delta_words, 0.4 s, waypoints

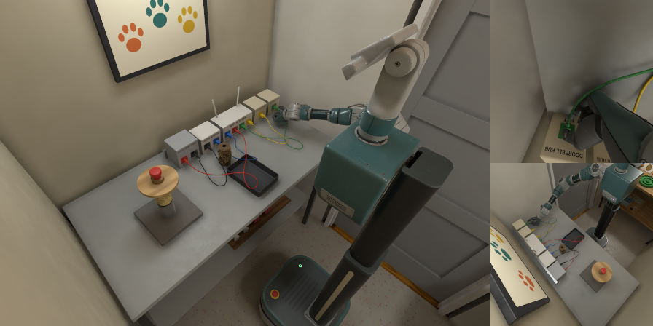R 218 915 1281, -24 7 97, -13 99 -10, 9, tips 15 29 124, 15 64 125, 7 43 73, -10 40 66, -22 39 59. Base. Camera 961, 2 73 69, 100 -2 0

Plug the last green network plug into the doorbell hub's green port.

R right 0 close 9t500508500i501492500m500501502r500500500l500500500 B500500500
